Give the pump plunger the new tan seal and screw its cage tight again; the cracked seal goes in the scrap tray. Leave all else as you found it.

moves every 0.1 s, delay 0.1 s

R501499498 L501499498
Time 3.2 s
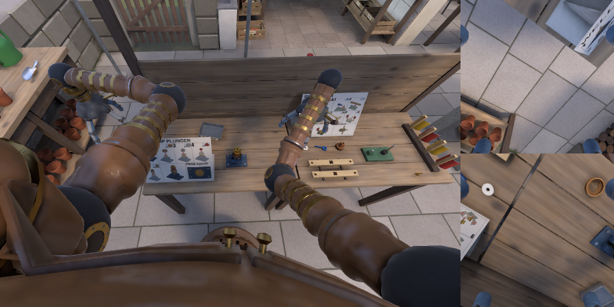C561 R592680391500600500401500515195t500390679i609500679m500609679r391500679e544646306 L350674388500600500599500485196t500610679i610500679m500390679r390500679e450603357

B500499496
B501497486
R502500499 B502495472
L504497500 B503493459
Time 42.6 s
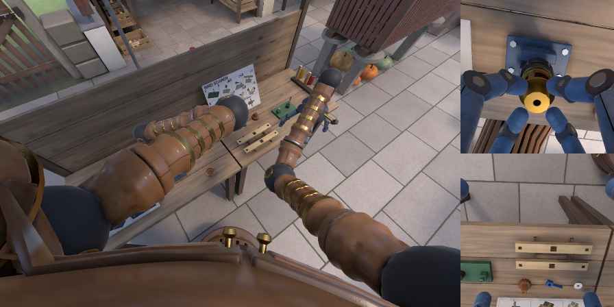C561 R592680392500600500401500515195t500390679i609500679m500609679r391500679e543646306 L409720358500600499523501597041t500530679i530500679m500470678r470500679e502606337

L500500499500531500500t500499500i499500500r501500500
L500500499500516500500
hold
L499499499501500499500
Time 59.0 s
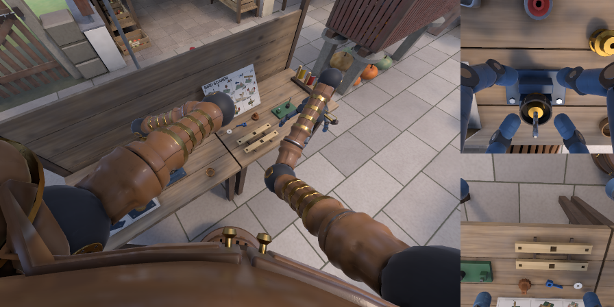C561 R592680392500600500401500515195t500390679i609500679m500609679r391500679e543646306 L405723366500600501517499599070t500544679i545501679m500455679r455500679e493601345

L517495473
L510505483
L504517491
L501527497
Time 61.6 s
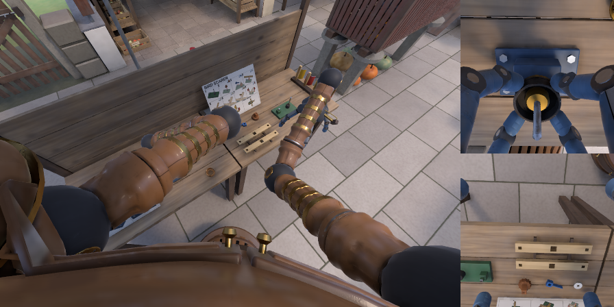C561 R592680392500600500401500515195t500390679i609500679m500609679r391500679e543646306 L410738358500600500517500599052t500535679i535500679m500464679r464500678e495610339

L501485499
L500474499
L500466498
L499464499e506477507
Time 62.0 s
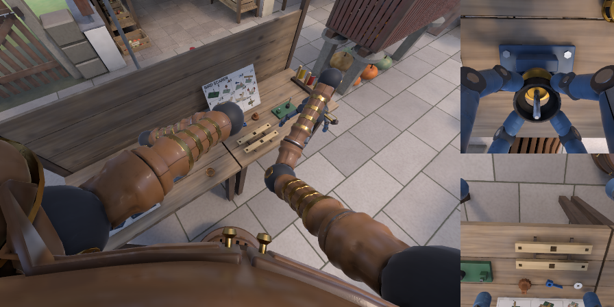C561 R592680392500600500401500515195t500390679i609500679m500609679r391500679e543646306 L410727358500600500517500599052t500535679i535500679m500464679r464500678e498604340

L496467500499501500500
L484476505499503500500
L473488510500504499500
L462499514500504499500
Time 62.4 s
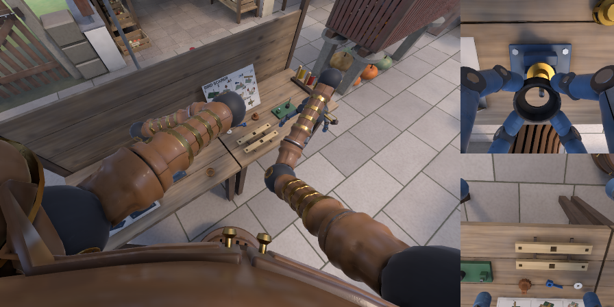C561 R592680392500600500401500515195t500390679i609500679m500609679r391500679e543646306 L403717361500600500520500598052t500535679i535500679m500464679r464500678e494600345

L456507516500504500500
L453512516500504500500
L453514516501504500500e452516512
L453515516501504501500e450515510
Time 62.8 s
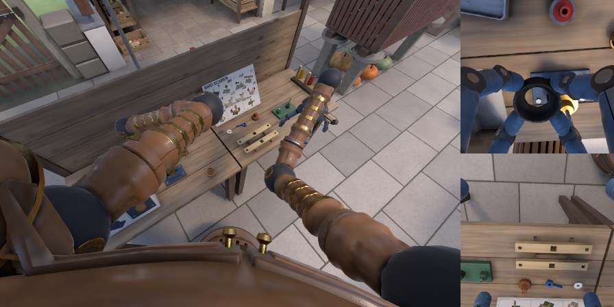C561 R592680392500600500401500515195t500390679i609500679m500609679r391500679e544646306 L383722368501600499527501596052t500535679i535500679m500464679r464500678e475606350

L453516517501504501500e450516506
L453516517501504501500e448516503
L454516517501504501500e448515501
L456516517502504501500e448513499
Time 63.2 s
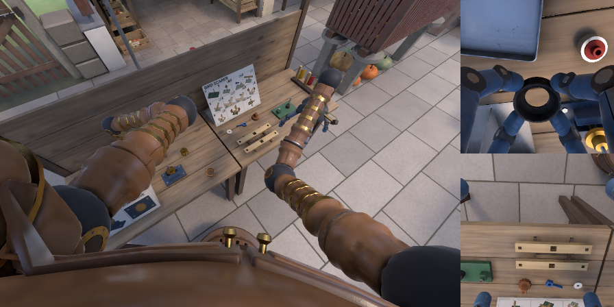C561 R592680392500600500401500515195t500390679i609500679m500609679r391500679e544646306 L362730376501600498533501594052t500535679i535500679m500464679r464500678e452613352

L458517515502504501500
L462517514502504501500
L468517512502504501500
L478514509502504501500
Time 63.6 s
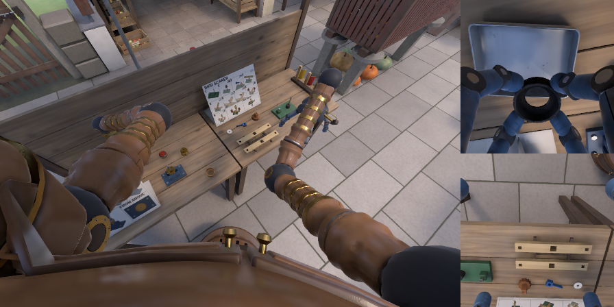C561 R592680391500600500401500515195t500390679i609500679m500609679r391500679e544646306 L345738382501600499539501592052t500535679i535500679m500464679r464500678e431618349

L489510504501503501500
L497504502501502501500
hold
L501499499
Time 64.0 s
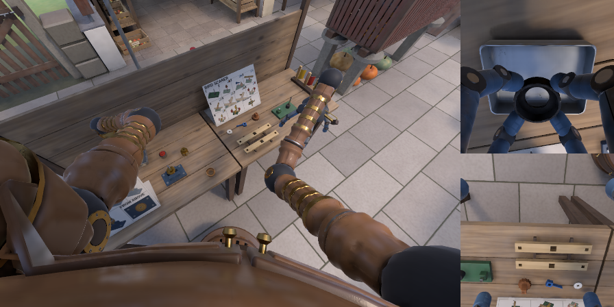C561 R593680392500600500401500515195t500390679i609500679m500609679r391500679e544646306 L342741384500600499542501591052t500535679i535500679m500464679r464500678e426620347

L501499499501500500500
L501500498
L501504498
L501510498
